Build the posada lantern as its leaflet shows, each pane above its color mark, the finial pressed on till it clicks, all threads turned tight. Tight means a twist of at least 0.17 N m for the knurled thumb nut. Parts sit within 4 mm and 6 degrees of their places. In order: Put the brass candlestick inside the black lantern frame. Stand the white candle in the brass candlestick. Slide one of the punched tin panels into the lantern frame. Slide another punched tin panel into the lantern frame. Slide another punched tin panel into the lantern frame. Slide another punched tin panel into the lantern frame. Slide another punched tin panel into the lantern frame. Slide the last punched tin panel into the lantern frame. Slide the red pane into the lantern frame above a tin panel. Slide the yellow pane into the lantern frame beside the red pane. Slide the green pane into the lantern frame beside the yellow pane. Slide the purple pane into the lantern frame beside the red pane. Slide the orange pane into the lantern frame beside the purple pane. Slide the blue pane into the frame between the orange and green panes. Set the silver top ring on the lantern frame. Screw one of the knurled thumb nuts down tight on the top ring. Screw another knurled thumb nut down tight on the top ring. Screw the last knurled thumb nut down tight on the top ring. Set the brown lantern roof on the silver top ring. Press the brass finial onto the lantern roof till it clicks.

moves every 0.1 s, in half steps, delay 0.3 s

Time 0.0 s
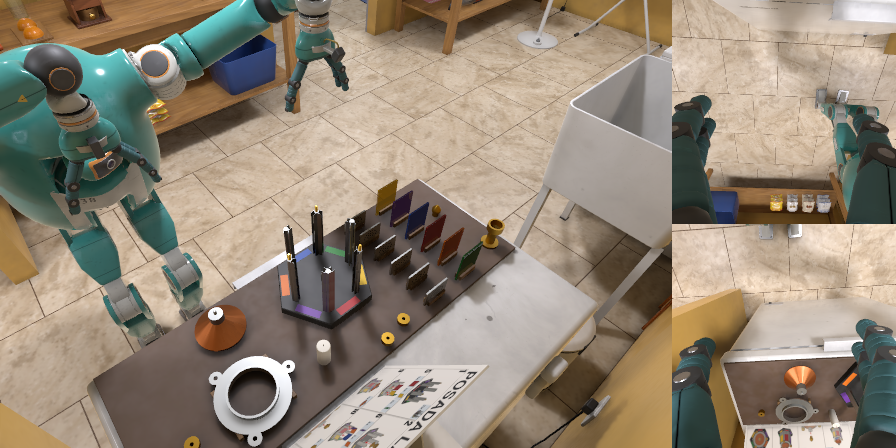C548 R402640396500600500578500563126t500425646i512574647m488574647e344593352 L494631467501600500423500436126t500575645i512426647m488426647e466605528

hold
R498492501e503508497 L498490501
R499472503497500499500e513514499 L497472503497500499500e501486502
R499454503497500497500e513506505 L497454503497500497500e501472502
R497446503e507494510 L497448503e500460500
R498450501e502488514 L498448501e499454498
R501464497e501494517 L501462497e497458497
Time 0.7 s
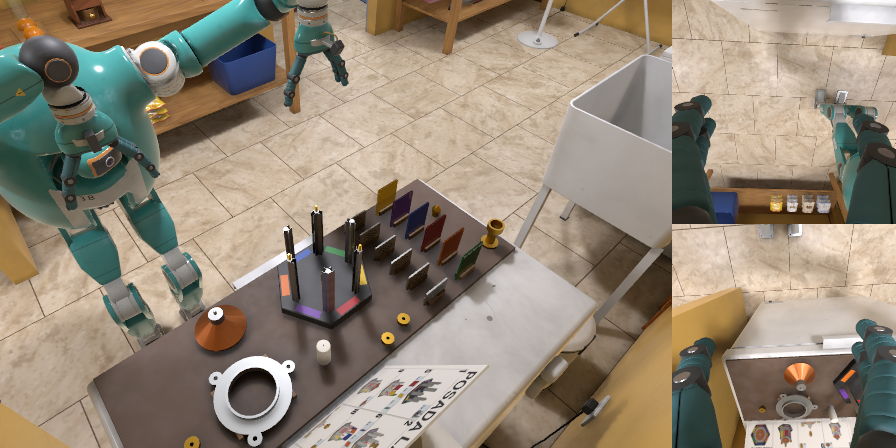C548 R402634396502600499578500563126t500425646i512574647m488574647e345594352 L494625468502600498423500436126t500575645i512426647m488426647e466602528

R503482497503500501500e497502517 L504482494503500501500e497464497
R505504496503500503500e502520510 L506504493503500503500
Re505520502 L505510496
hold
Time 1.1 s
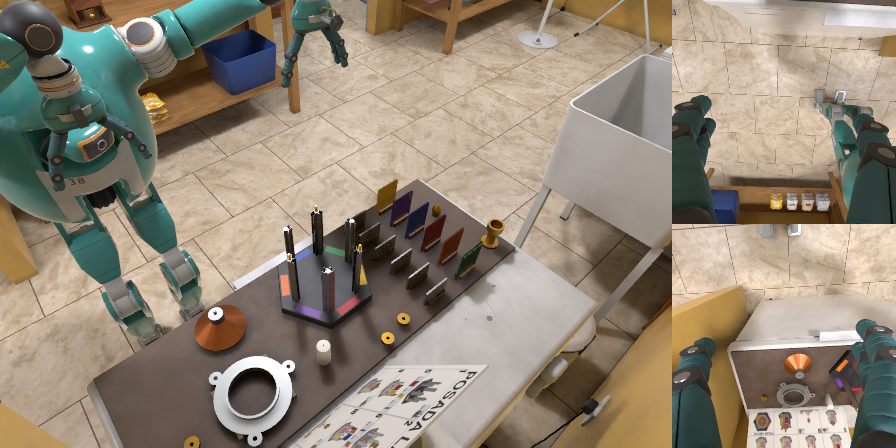C548 R402625396501600499578499562126t500425646i512574647m488574647e345592355 L494616467501600498423500436126t500575645i512426647m488426647e466593528

hold
hold
hold
R500500500 B502502500
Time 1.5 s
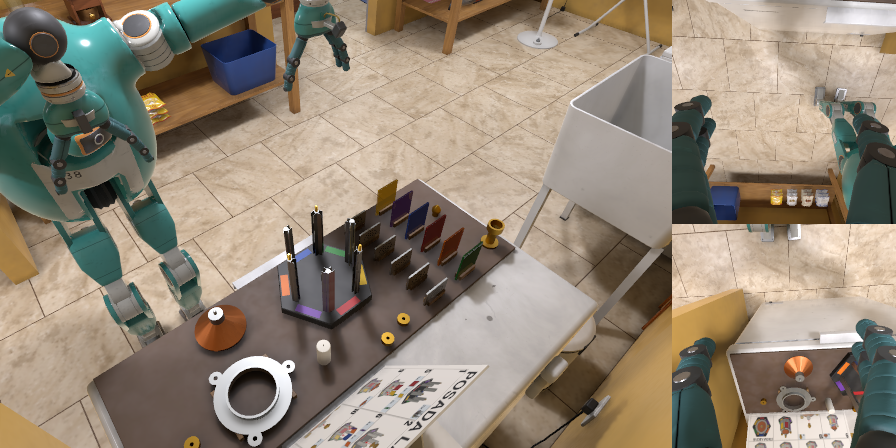C548 R403626396500600500578500562126t500425646i512574647m488574647e346595356 L495617467500600499423500436126t500575645i512426647m488426647e466593527

B505506500
B508511500
B511515501
B515519501
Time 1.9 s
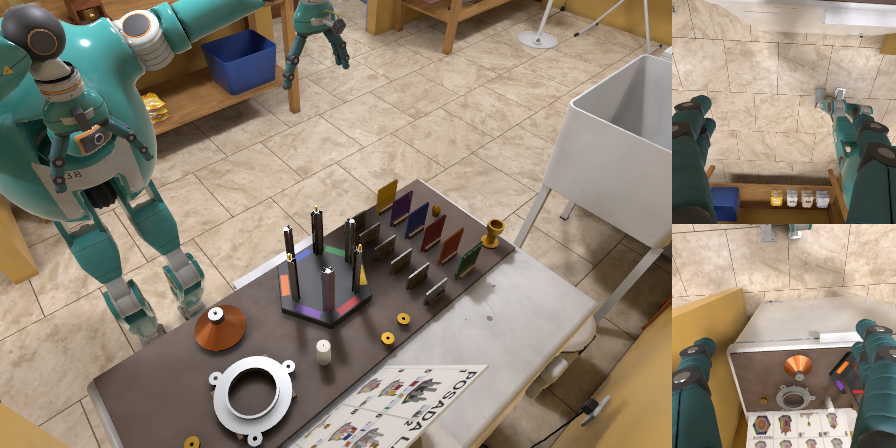C548 R403626396501600500578499562126t500425646i512574647m488574647e347595356 L495617467501600499423500436126t500575645i512426647m488426647e468593527

B518522501
B520525500
B522528500
B524531501
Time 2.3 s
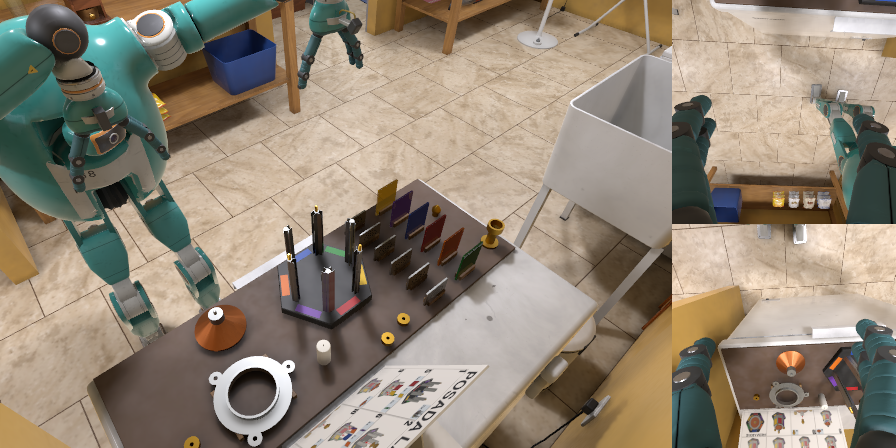C548 R414626396501600500578500563126t500425646i512574647m488574647e357595356 L505617468501600499423500436126t500575645i512426647m488426647e477593528

B526534501
B527536501
B528537501
B529537501
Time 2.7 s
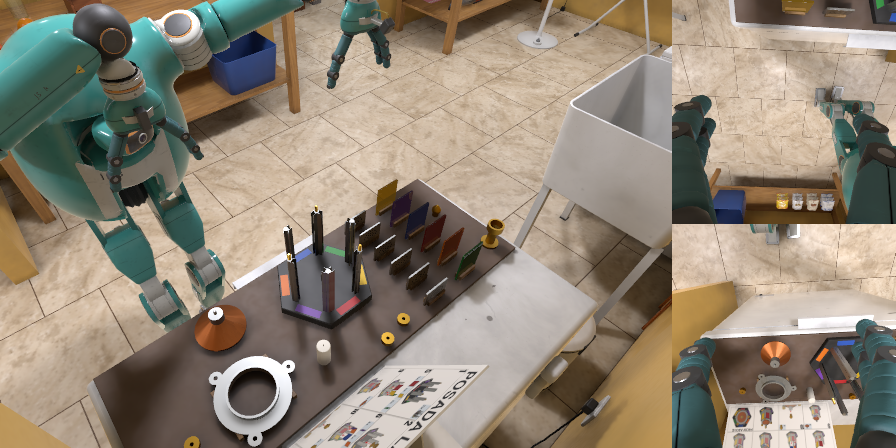C548 R430626397501600500578500563126t500425646i512574647m488574647e374595356 L522617468501600499423500436126t500575645i512426647m488426647e494593528

B530538501
B530538501
B530538501
B529537501
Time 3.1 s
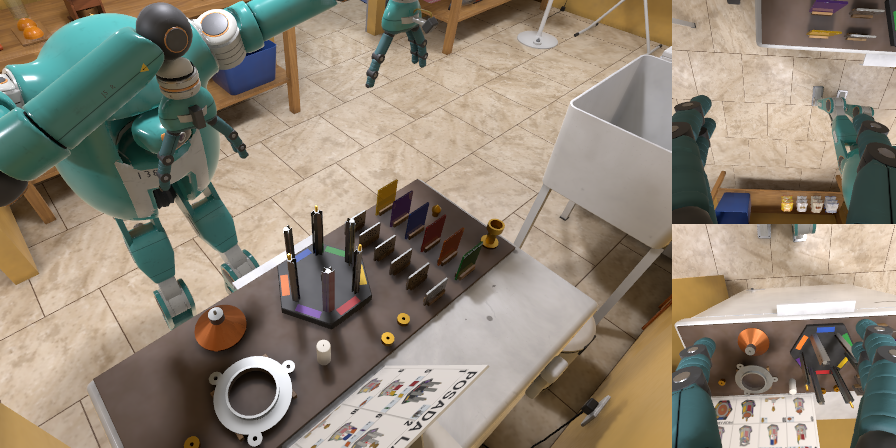C548 R451626398501600500578500563126t500425646i512574647m488574647e395595357 L543617469501600499423500436126t500575645i512426647m488426647e514593529

B527536501
B526534501
B525531501
B523529501
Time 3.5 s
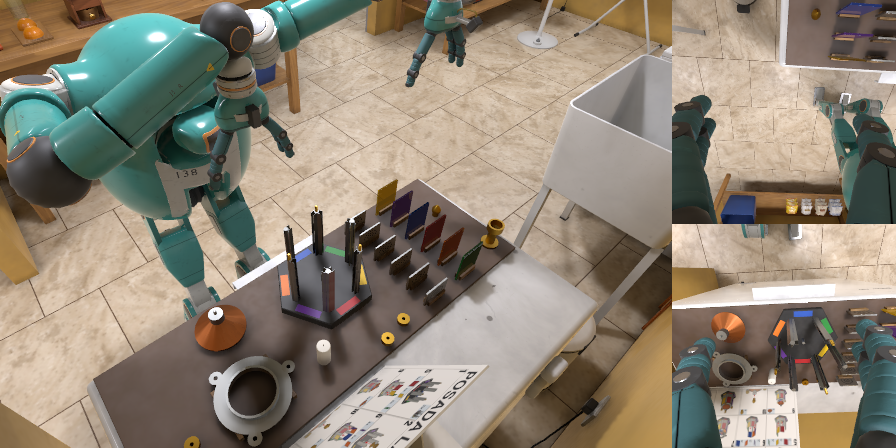C548 R472626398500600500578500563126t500425646i512574647m488574647e416595358 L563617470501600499424500436126t500575645i512426647m488426647e534593530

B520526501
B518523500
B515520500
B512516500
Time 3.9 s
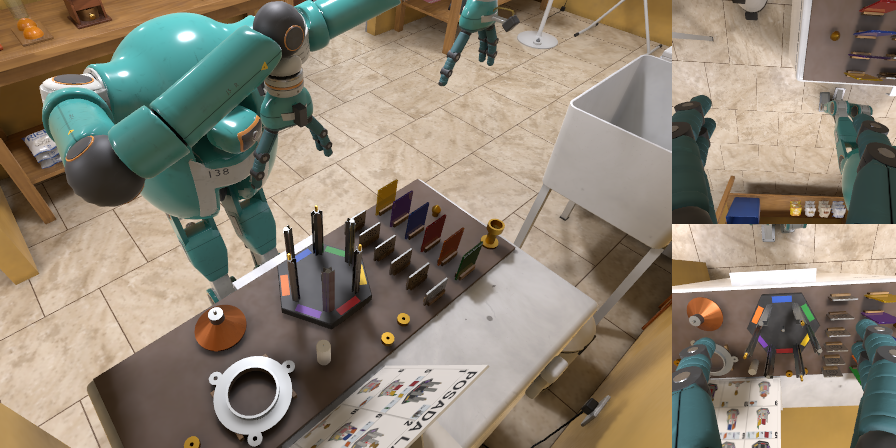C548 R489626399500600500577500563126t500425646i512574647m488574647e433595358 L580617471500600499424500435126t500575645i512426647m488426647e551593531

B509511501
B506507501
hold
hold
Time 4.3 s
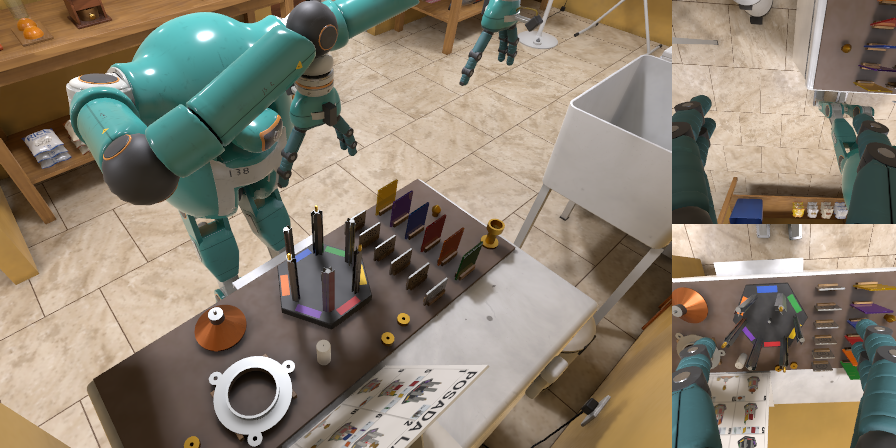C548 R498626399500600500577500563126t500425646i512574647m488574647e442595358 L589617472500600499424500435126t500575645i512426647m488426647e560593532

hold
hold
hold
R486502484t500502500i500498500m500498500e477490488 L503506477500502500500t500497500i500503500m500503500
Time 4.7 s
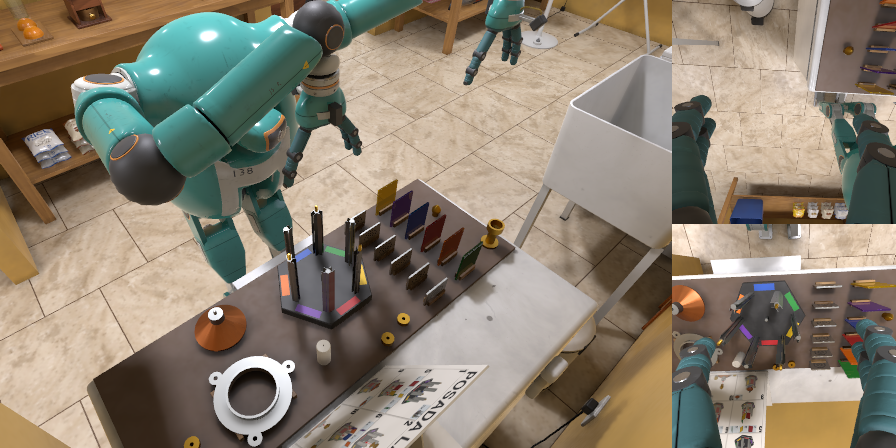C548 R498626400501600500577500564126t500425646i512574647m488574647e443595358 L589617472501600499424500435126t500575645i512426647m488426647e560593532

R468504468t500511500i500489500m500489500e450480477 L503514448500504500500t500489500i500511500m500511500e519510459
R447508447t500512500i500488500m500488500e422470467 L504534421500508500500t500488500i500512500m500512500e523510444
R433516434t500511500i500489500m500489500e397464466 L504552408500512500500t500489500i500511500m500511500e524510436
R425524426t500508499i500490499m500490499e384468467 L505570404500516500500t500492500i500511500m500511500e521516431
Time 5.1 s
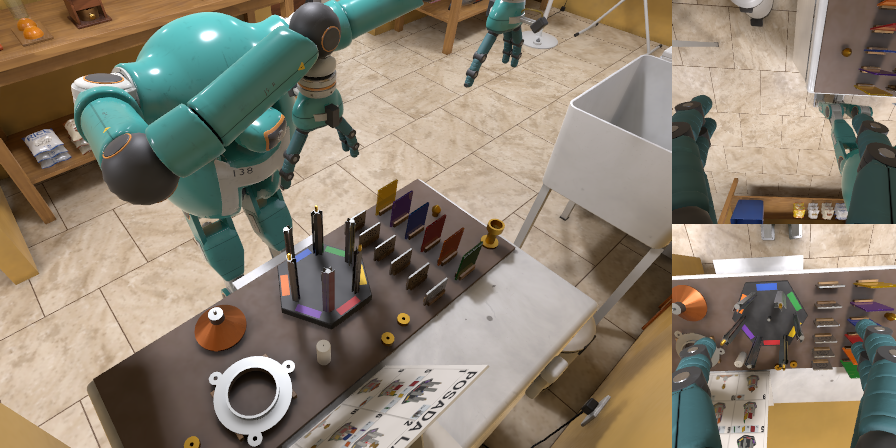C548 R495627396500600500577500564125t500428646i512570647m488570647e438593356 L590619467500600499423500436124t500571646i512430647m488430647e563594527

R424526425t500506500i500489500m500489500e389490473 L505576405499518498500t500494500i500511500m500511500e520524432
R424532425t500505500i500489500m500489500e397516476 L505584410500520500500t500495500i500511500m500511500
R424534425t500506500i500488500m500488500e400524482 L506586412500522500500t500494500i500511500m500511500
R424538425t500507500i500489500m500489500e400526488 L504590412500522500500t500493500i500511500m500511500
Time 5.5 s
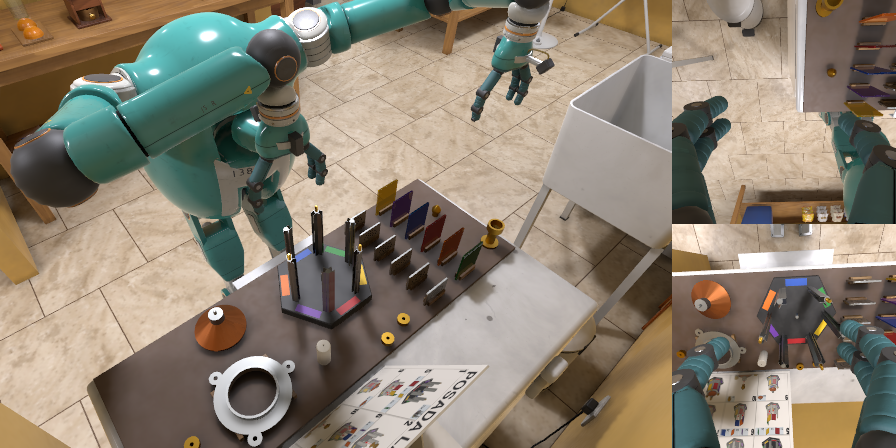C548 R480631381501600500577500564098t500441646i512556647m488556647e414588349 L591633447500600500416500445097t500559646i512444647m488444647e567598513

R424536425t500508500i500489500m500489500e402522496 L503590415499520498500t500492500i500511500m500511500
R424530425t500508500i500488500m500488500e404516506 L505584419497518499500t500492500i500512500m500512500
R425530426t500509500i500488500m500488500e409512513 L505580423500514500500t500491500i500512500m500512500
R428524427t500509500i500488500m500488500 L502558437499510498500t500491500i500505500m500505500
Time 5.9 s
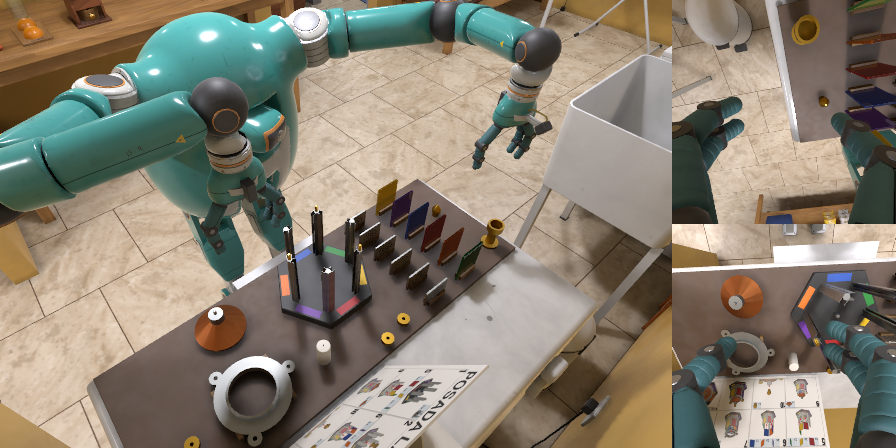C548 R464639365501600500577499564078t500448646i512543647m488543647e392593346 L593651428500600500409500459077t500552646i512457647m488457647e570607497

R432520432t500509500i500494500m500494500 L502540455499506498500t500491500i500505500m500505500
R447510447t500510500i500495500m500495500 L503516477t500491500
R465504466t500512500i500496500m500496500 Lt500498499i500504499m500504499
R484502483t500512500 Lt500488498i500512498m500512498
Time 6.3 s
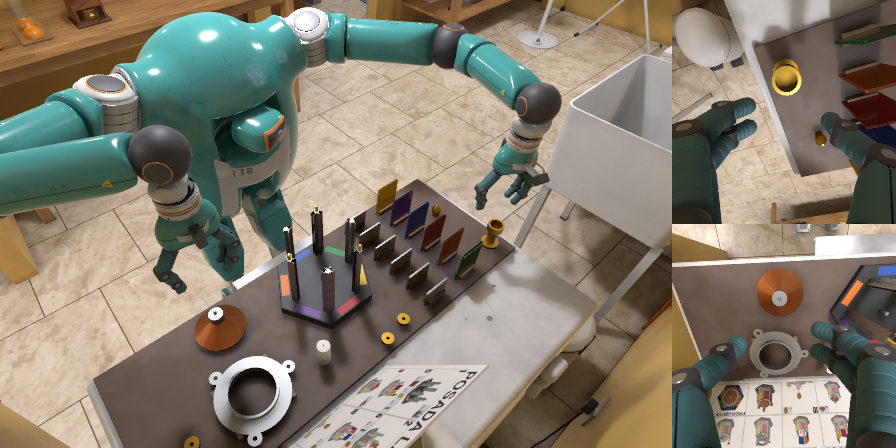C548 R448645349500600500577500564055t500458646i512530647m488530647e374595349 L594665414500600501406500467058t500541646i512466647m488466647e568614483

R496500495t500507498i500492498m500492498 Lt500497500i500501500m500501500
Rt500503500i500499500m500499500 Lt500488498i500507499m500507499
Rt500502500 Lt500500501i500495501m500495501
L499502498
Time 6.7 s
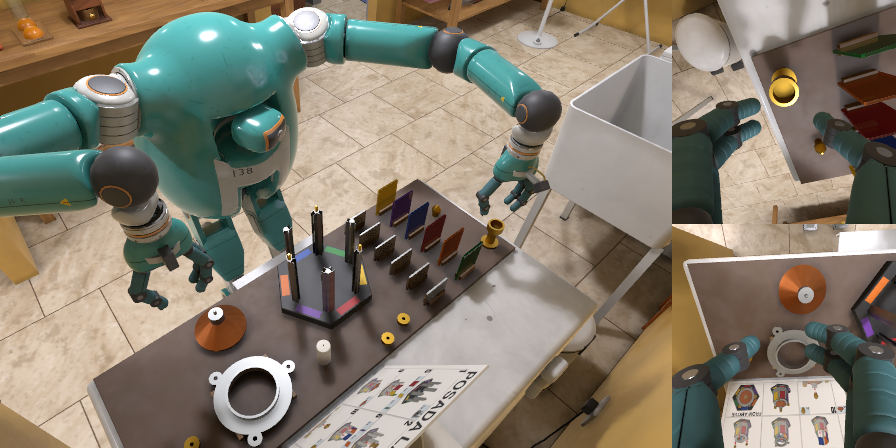C548 R443645344500600500577500564038t500471646i512526647m488526647e369595351 L594665413500600500406500467041t500532645i512474646m488474646e568614482

L503516492
L507532486t500502500
L505540487
L502540490
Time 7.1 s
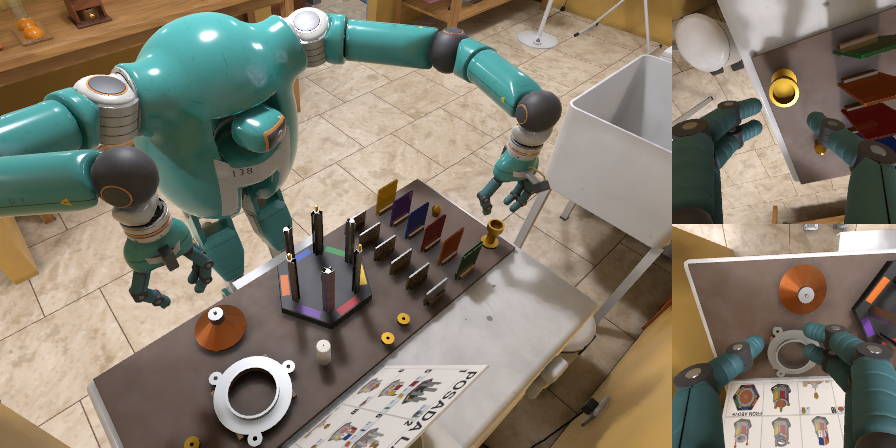C548 R443645344500600500577500564036t500473646i512526647m488526647e369595351 L594667412500600500406500467044t500531646i512470647m488470647e568615482

L501536497
R500498500500502500500 L500532500498500501500
L500520500
hold
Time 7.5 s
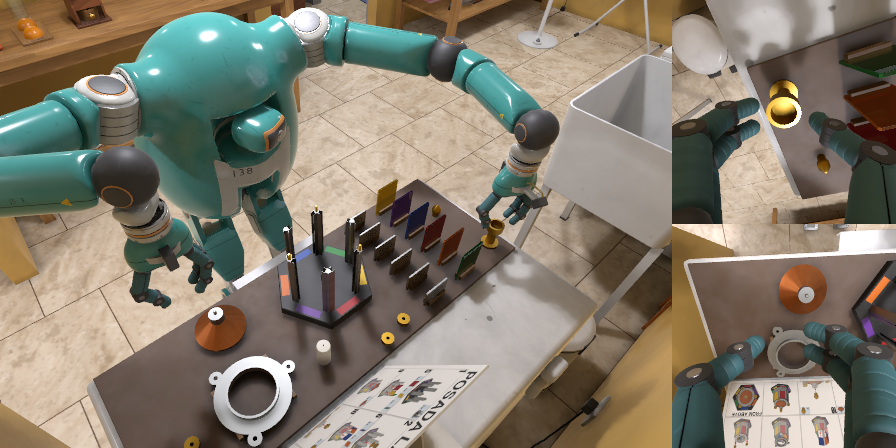C548 R443645344500600500577500564036t500473646i512526647m488526647e369595351 L595675410500600500406500467046t500532645i512469647m488469647e567618479

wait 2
Lt500495500i500505500m500505500
hold
Lt500495500i500505500m500505500
Lt500495500i500505500m500505500
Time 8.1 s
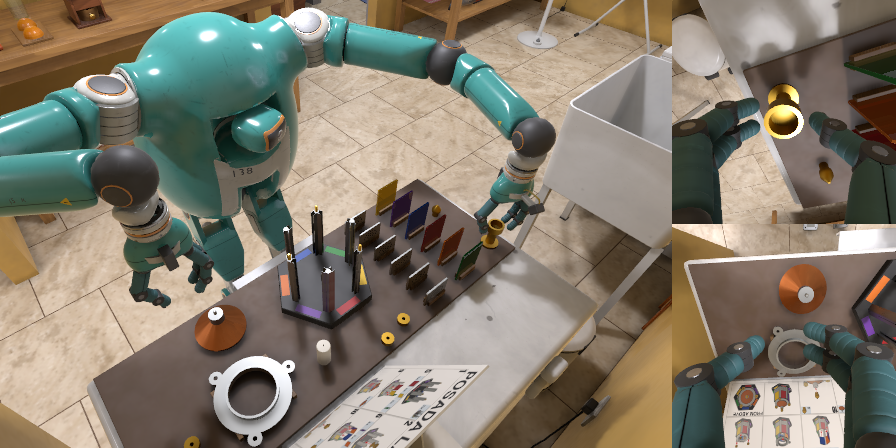C548 R443645344500600500578500563036t500473646i512526647m488526647e369595351 L595678410500600500406500467046t500532645i512470647m488470647e567620480

Lt500495500i500505500m500505500
Lt500495500i500505500m500505500
Lt500501500i500505500m500505500
Lt500501500i500505500m500501500
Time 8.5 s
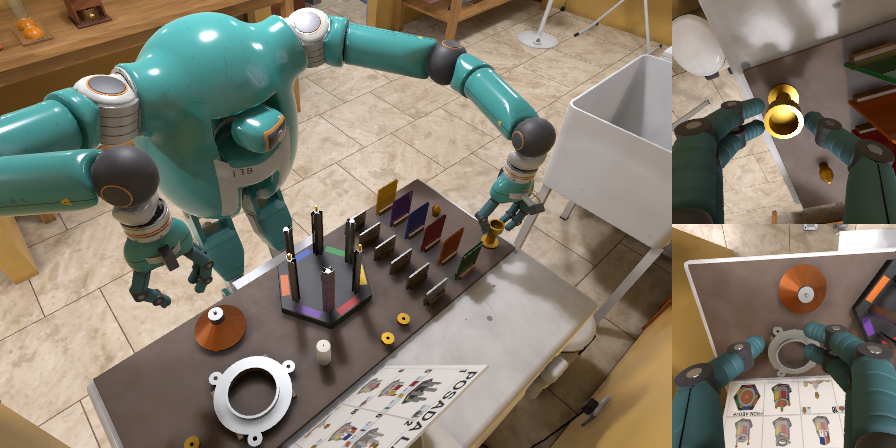C548 R443645344500600500578500563036t500473646i512526647m488526647e369595351 L595678410500600500406500467033t500526645i512475647m488475647e567620480

Lt500493498i500505498m500505498
Lt500479493i500512496m500513496
Lt500469486i500520492m500521492
Lt500468484i500523490m500523490
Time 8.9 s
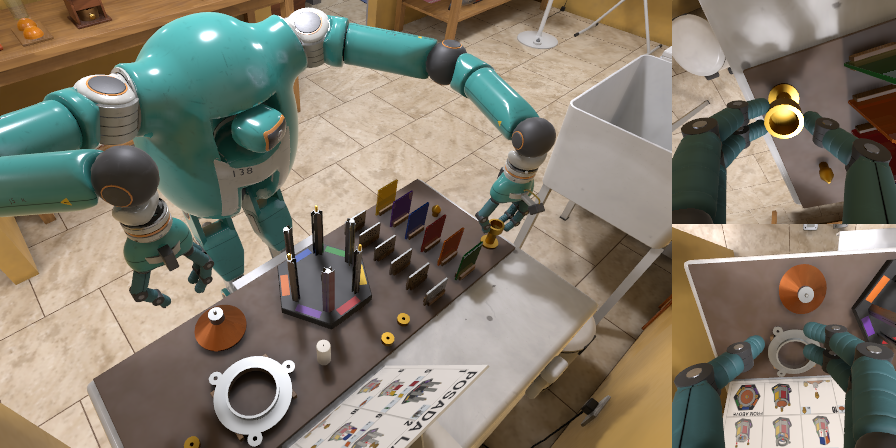C548 R443645344500600500578500563036t500473646i512526647m488526647e369595351 L595678410500600500406500467030t500526646i512480647m488478647e567620480

L499486498t500469485i500524490m500525490
L497460499
L487430495500502500500
L467406491
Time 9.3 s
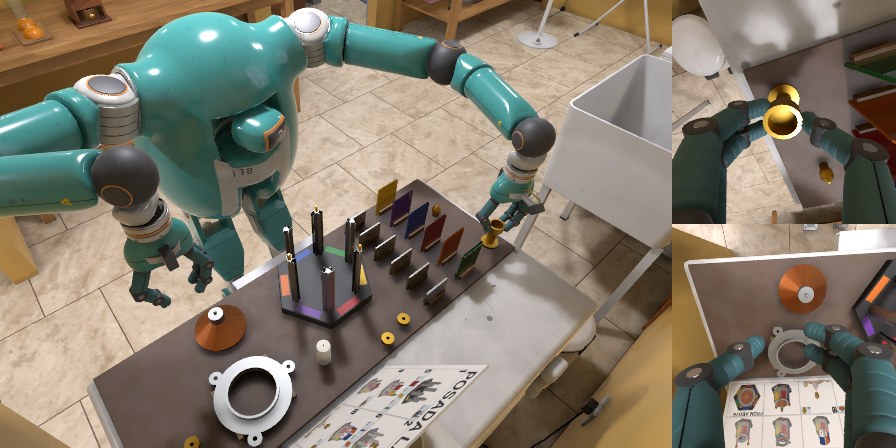C548 R443645344500600500578500563036t500473646i512526647m488526647e369595351 L595678410500600500406500467025t500522645i512480646m488479646e567619480

L444400484502504499500
L424408477502506499500
L407422474501506502500
L398432469501506502500e489462476
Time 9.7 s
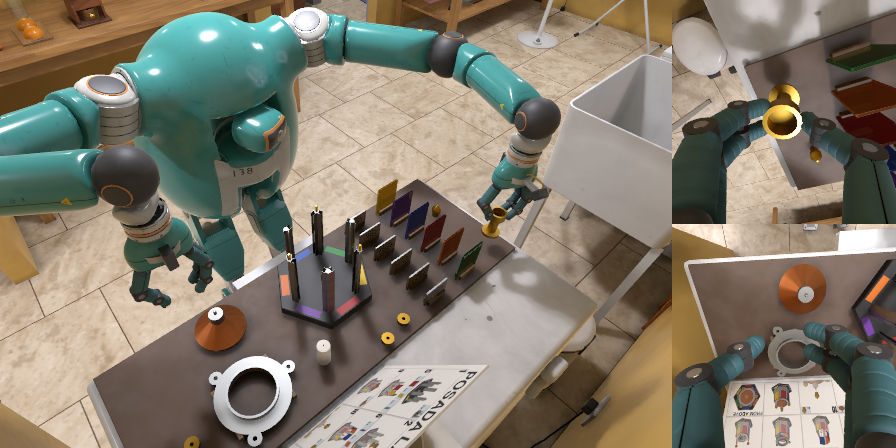C548 R443645344500600500578500563036t500473646i512526647m488526647e369595351 L590661409500600500405500468025t500522645i512480646m488479646e567611479

L393444467500506500500e485456472
L388452467500506500500e481454467
L384458467500508500500e476454461
L384468467501506502500e472466453
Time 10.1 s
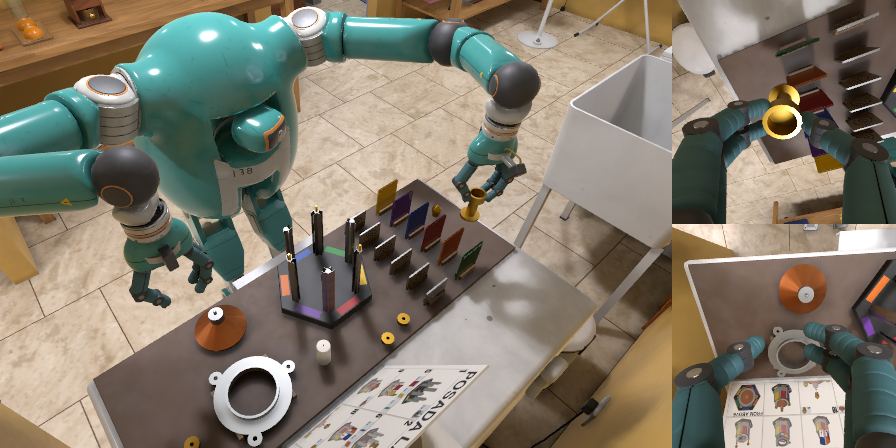C548 R443645344500600500578500563036t500473646i512526647m488526647e369595351 L570645402500600500404500473025t500522645i512480646m488479646e565603474

L383470465501506502500
L383472465500506500500
L381478466500506500500e457466443
L381482464500506500500e449462442
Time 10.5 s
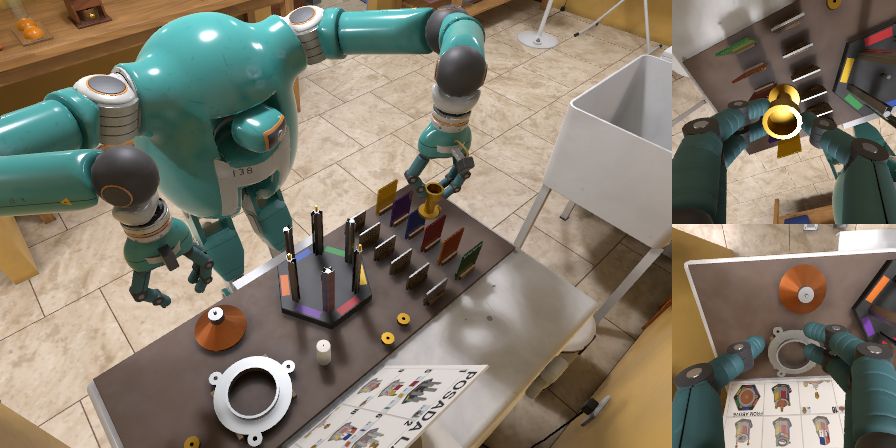C548 R443645344500600500578500563036t500473646i512526647m488526647e369595351 L545637395500600500403500477025t500522645i512480646m488479646e559595464

L381484466e446472439
L384490467501504502500e441482439
R500500500 L401492470e446490448
L428494478
